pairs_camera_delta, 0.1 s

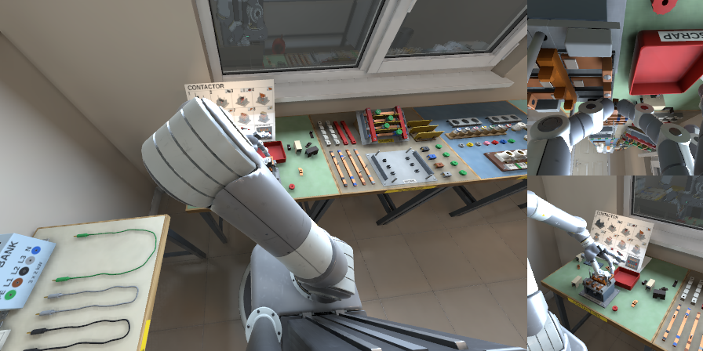R 15 -82 774, 60 32 73, -13 -86 49, 3, tips 0 -14 175, 30 106 171, 0 12 178, -30 103 172. Base. Head -3 56. Camera 702, 0 -56 -83

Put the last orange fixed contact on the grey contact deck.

position x=+3 y=-10 z=-17 rotation rx=+0.0 ry=-1.2 rz=+0.8 grip=-3 thumb thumb_x=+0 thumb_y=+11 thumb_z=-4 index index_x=+0 index_y=-5 index_z=+2 middle middle_x=+0 middle_y=-17 middle_z=-7 ring ring_x=+0 ring_y=-6 ring_z=+3 | base forward=+0 left=+0 turn_left=+0.0
